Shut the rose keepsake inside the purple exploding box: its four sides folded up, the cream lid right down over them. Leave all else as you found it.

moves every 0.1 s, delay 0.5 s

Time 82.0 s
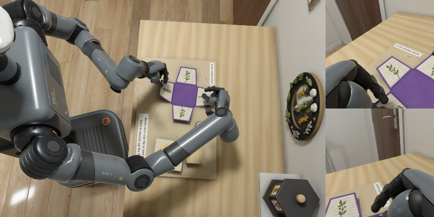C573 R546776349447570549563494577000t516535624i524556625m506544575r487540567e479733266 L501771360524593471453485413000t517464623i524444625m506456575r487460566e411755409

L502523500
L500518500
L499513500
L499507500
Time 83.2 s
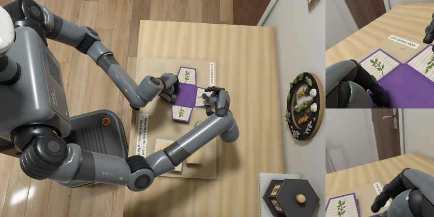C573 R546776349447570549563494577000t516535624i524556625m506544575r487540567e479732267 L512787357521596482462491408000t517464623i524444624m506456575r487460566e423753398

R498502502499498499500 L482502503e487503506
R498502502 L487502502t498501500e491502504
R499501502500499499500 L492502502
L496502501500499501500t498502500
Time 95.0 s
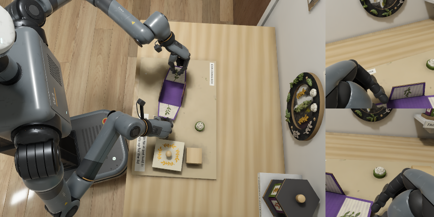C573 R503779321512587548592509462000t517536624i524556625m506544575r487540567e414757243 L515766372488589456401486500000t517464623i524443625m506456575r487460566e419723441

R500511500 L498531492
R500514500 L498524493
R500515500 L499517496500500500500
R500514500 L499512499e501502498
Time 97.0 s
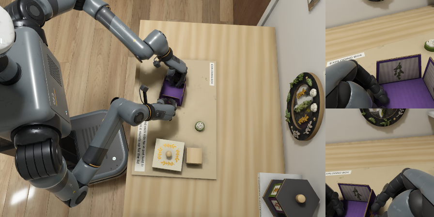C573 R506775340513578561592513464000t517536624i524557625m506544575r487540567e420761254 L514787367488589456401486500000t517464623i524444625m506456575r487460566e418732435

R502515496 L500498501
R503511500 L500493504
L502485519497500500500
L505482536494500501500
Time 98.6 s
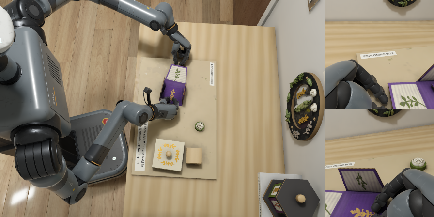C573 R509787345514574566593514465000t519537624i524557625m506544575r487540567e419762256 L519786392485577438401483503000t517464624i524443625m506456575r487460566e416725440

L496478478499501501500
L494482474499501501500
Rt495498500 L493489472499502500500
L493495472i500501500e503501499
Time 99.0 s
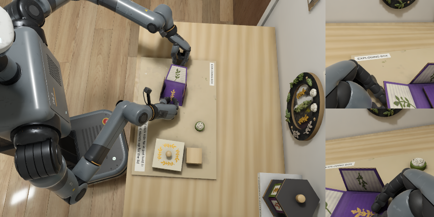C573 R509787345514574566593514465000t518537623i524557625m506544575r487540567e419762256 L517782388485576437401484504000t517464624i524443625m506456575r487460566e415725441

L495500477499501500500
R499505499 L497503483
R495502494 L498504490499500501500
R491500489t495498501 L500503496
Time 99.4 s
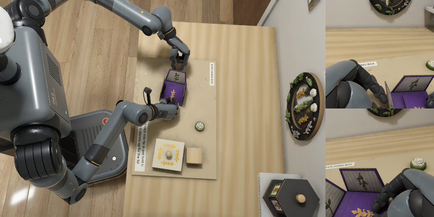C573 R509787345514574566593514465000t517537623i524557625m506544575r487540567e419762256 L515774378483575437402483506000t517464624i524443625m506456575r487460566e415723442

R492499486 L500501498
R494500485t497498501
R496501487t500499500 L500501498
R498501490t504501500i500499500 L499502495i500499500
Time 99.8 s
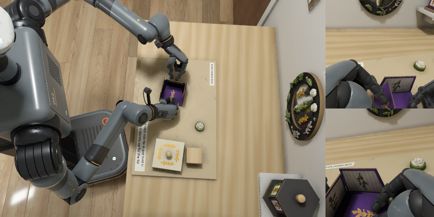C573 R509787345514574566593514465000t517537623i524557625m506544575r487540567e419762256 L513773369482575436402483507000t517464624i524444625m506456575r487460566e416724441

R499501494 L498503489499501500500
L497505483
Rt502501499 L497510481
L498514482
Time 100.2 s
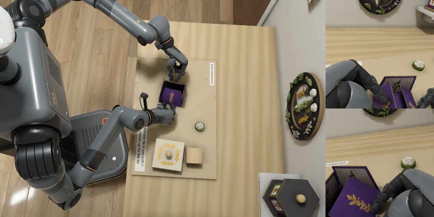C573 R506787339514574565593514465000t512535624i524557625m506544575r487540567e415761252 L513774368482575436402482507000t517464624i524444625m506456575r487460566e416725440

L500516487
R500499500i500501500 L500516491
R499496496 L500515494
R498494492e500496490 L501513496
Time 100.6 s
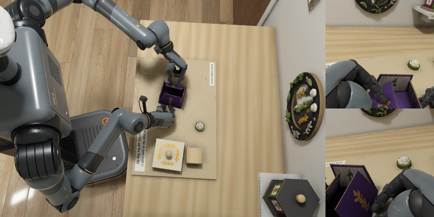C573 R505788337514574565593514465000t516535624i524556625m506544575r487540567e413760250 L512776363481574435402482508000t517464624i524444625m506456575r487460566e417727439

R498496493e500496492 L501508498t500499499
R499498497 L500503499
hold
hold
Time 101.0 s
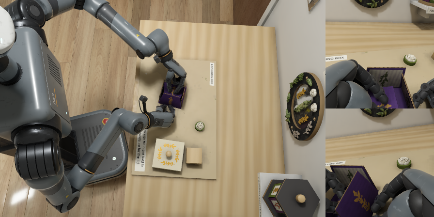C573 R505787337514574565593514465000t517536623i524557625m506544575r487540567e413760250 L511783357481574435402482508000t516464624i524443625m506456575r487460566e418731435

Lt500499500
R501499499t500494500i501505500
R502494495t500489500i501510500
R502487491501500500500t500484500i502515500
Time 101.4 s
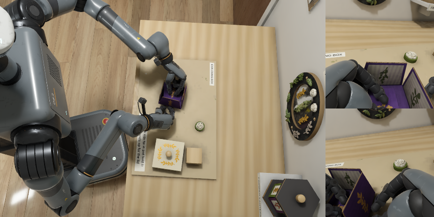C573 R505785334514574565593514465000t517536623i524557625m506544575r487540567e413759247 L512785357481574435402482508000t517464623i524443625m506456575r487460566e419733434

R501480486t500486500i501513500
R500476482501501499500
R498476479501501499500
R497479476502501499500
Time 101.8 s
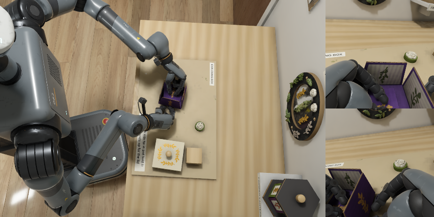C573 R505785334514574565593514465000t517535623i525558625m506544575r487540567e413759247 L512785357481574435402482508000t517464623i524443625m506456575r487460566e419733434

R499485473e491488478
R500492470501500500500e490485476
R502496468501500500500e487484477
R502498466501501499500e485482478 L501498501t499500500
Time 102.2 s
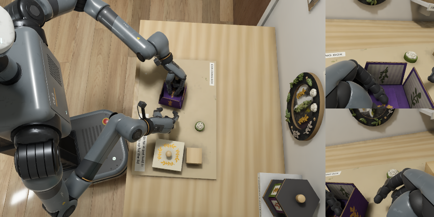C573 R505776328515573566592513464024t517518623i526574625m506544575r487540567e412757243 L512785357481574435402482508000t517464624i524443625m506456575r487460566e419733434

R502498466501501499500 L503491506
R502498466502501499500 L504484511
R502498466 L504483516
R502499466501501499500 L504484519
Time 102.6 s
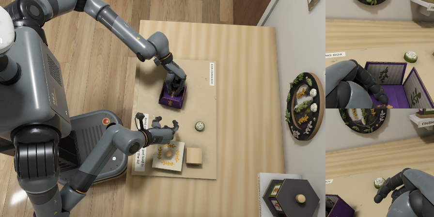C573 R504771317516572568592513464026t517517623i526575625m506544575r487540567e408752234 L512785357481574435402482508000t517464624i524443625m506456575r487460566e419733434

R503498467501501499500 L504487523
R502499470 L505488523501501499500t500505500i500495500
R501499477501500500500 L504487515502504498500t500510500i501490500
R501499486 L504483506504507496500t500515500i501485500
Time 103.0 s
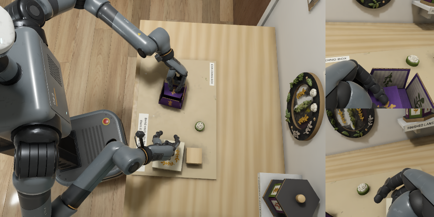C573 R505769301518570569592513463026t517517623i526575625m506544575r487540567e401744225 L513781360481574435402482508000t516464624i524443625m506456575r487460566e419731435

R501500494 L506478497507512494500t501517500i502483500
R500500498 L509478489509515492500t500516500i501485500
L513485477509517491500t500510500
L516492467509517491500
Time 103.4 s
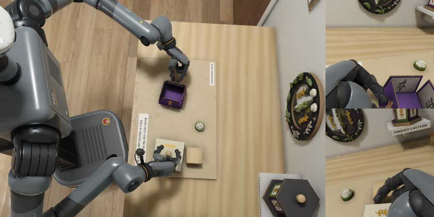C573 R506769287519569570592513463026t517517623i526575625m506544575r487540567e396735219 L515775369482575436402484509001t516466624i525441625m506456575r487460566e418726439

L518495462509517491500
L518496461510517490500
L518497461510517490500
L517499462509517490500e532492472
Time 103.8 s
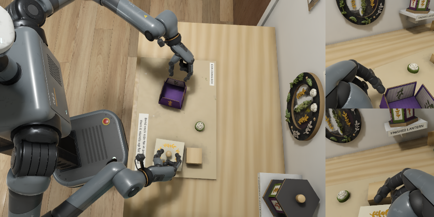C573 R506768285519568571592513463026t517517623i526575625m506544575r487540567e395732217 L518767367479583448404492526030t517486624i526421625m506456575r487460566e423721439

L517503463509516490500
L517508464509516490500
L516512464509517491500
L515514464509517491500
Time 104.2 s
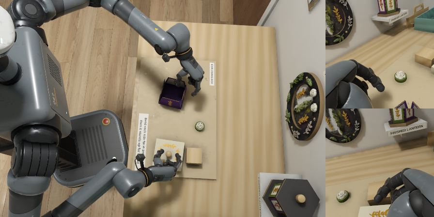C573 R506768284519568571592513463026t517517623i526575625m506544575r487540567e395732217 L525765351480592466413499550034t516488624i527419625m506456575r487460566e437721430

L515515465509516490500
L514513469508514491500
L510509476506511493500
L506506485504507496500
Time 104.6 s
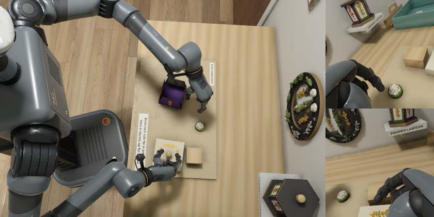C573 R506768285519568571592513463026t517517623i526575625m506544575r487540567e395732217 L533768336487598483429502570034t516488624i527419625m506456575r487460566e450718417

L503503494502503498500
hold
hold
hold
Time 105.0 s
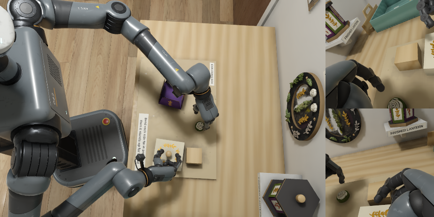C573 R506768284519568571592513463026t517517623i526575625m506544575r487540567e395732217 L539773323496600496445501584034t516488624i527419625m506456575r487460566e458716399

L499509500499501500500
L499518500
L499521500500501500500
L500519501t501496500i500503500
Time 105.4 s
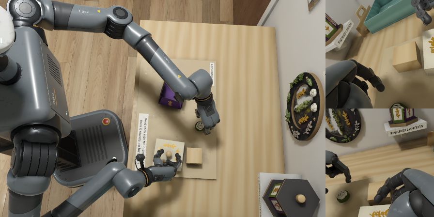C573 R506768284519568571592513463026t517517623i526575625m506544575r487540567e395732217 L541775319500600501451499587034t516488624i527419625m506456575r487460566e460715394

L500515500t500490500i499508500
L500511500t500487500i499512500
L500506500t500489500i499512500
Lt500497500i499505500
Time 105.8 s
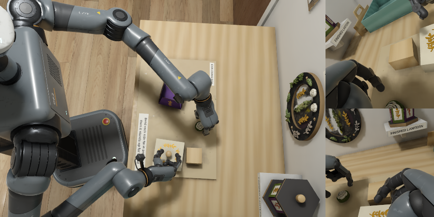C573 R506768284519568571592513463026t517517623i526575625m506544575r487540567e395732217 L540780319500600500452500587034t516488624i527419625m506456575r487460566e459717393

Lt501498499i500503499m500500499r500500499
Lt501494498i499507498m500500497r500500497
Lt501491498i499509498
Lm500500497r500500497
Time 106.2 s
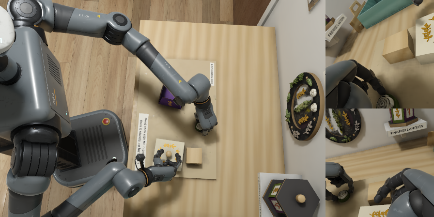C573 R506768284519568571592513463026t517517623i526575625m506544575r487540567e395732217 L541786320500600500452500588022t517480624i526426625m506456575r487460566e459720390

L500499501t501489499i499511498m500500497r500500497
L500492501m500500497r500500497
L500482501t502490498m500500497r500500497
L498469503500501500500t503489498m500500497r500500497e504487515
L494461507500502500500e503484523
L486461516500502500500m500500497r500499498
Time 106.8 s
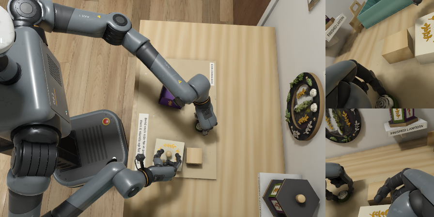C573 R506768284519568571592513463026t517517623i526575625m506544575r487540567e395732217 L540786319500600500452500588019t516479623i526429625m506456572r487460563e459720390

L479467524500502501500
L474477531500502501500
L471486535500502501500m500499498r500499499
L469494537499502501500
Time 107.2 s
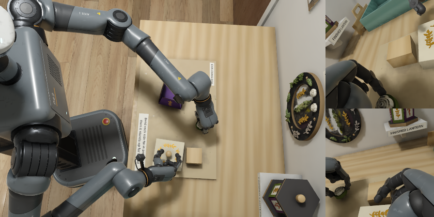C573 R506768284519568571592513463026t517517623i526575625m506544575r487540567e395732217 L540781320500600500452500588019t516478624i526430625m506456568r487459560e459717394

L467500538500502501500
L467502539500502501500e469498538
L469502537500502501500e470495534
L475502529500502501500
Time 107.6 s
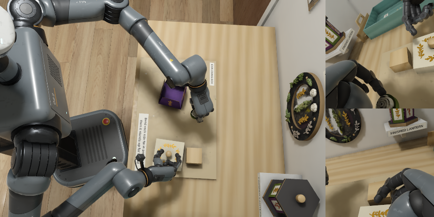C573 R506768284519568571592513463026t517517623i526575625m506544575r487540567e395732217 L532764329500600500455500589019t516479624i526430625m506456565r487459558e456713410

L483502519
L493501509
L498501503
hold
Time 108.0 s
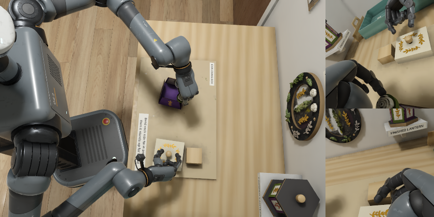C573 R506768285519568571592513463026t517517623i526575625m506544575r487540567e395732217 L520763343500600500457500590020t516479624i526430625m506455563r486458557e444713428

L500500500
R500502501 L500502500
R501512503500501500500 L499516499
R502521504t500503500i500497500e500511509 L498531499
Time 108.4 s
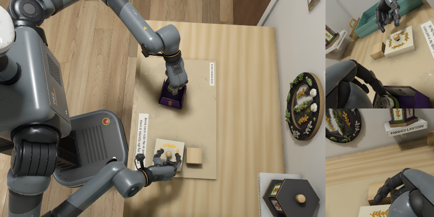C573 R506768285519568571592513463026t517517623i526575625m506544575r487540567e395732217 L511763355500600500459500591020t516479624i526430625m506455563r486458557e436712435

R501523503t500505500i500495500e499509507 L499537499
R500520502e499506506 L500535500
R500515501t500504500i500495500 L500529500
R500510500t500503500i500495500 L499522500
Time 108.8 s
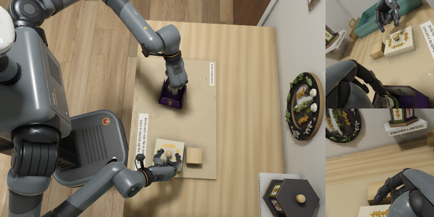C573 R506768285519568571592513463026t517517623i526575625m506544575r487540567e395732217 L511763355500600500459500591020t516479624i526430625m506455563r486458557e436712435

Rt500503500i500495500 L500515500
Rt500503500i500495500 L500509500
Rt500504500i500495500 L500504500
Rt500498500i500495500
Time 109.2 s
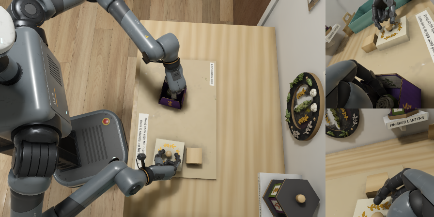C573 R507777286519568570592513462021t517520623i526571625m506544575r487540567e394736220 L511776354499600500459499591020t516479624i526430625m506455563r486458557e435718433

Ri500495500
Rt500502500i500498499
Rt500508499i499495498m500500498r500500498 Lt501492499i499508498
Rt500507499i500497498m500500497r500500497 Lt501497500i500503500
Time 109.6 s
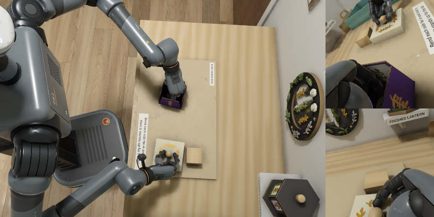C573 R507780286519568570592513462014t517524623i525565625m506544575r487540567e394737221 L511785354499600500459500591020t516479624i526429625m506455563r486458557e435721432

Rm500500497r500500497 Lt500501500i500499500
Ri500495499m500500497r500500497 Lt500501500i500499500
Rm500500497r500500497 Lt500502500i500498500
Rm500500497 L500500500t500502500i500498500
